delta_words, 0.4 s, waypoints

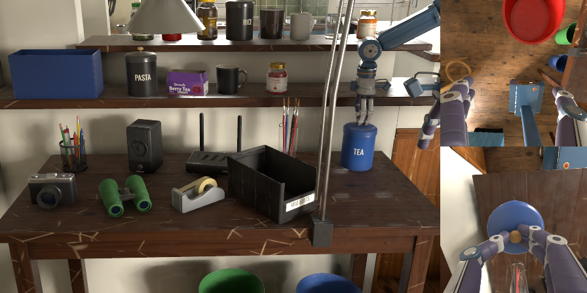R 469 478 1445, 0 100 0, 3 0 -100, 10, tips 0 -13 145, 12 14 146, -12 14 146. L 355 283 662, 0 100 0, -3 0 100, 126, tips 0 75 145, 12 -74 147, -12 -74 147. Camera 642, 0 37 93, 100 0 0

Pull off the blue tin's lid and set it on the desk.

R up 12 near 1 tipleft 1 close 10t500518491i500486494m500485494 L right 0 tipaway 0
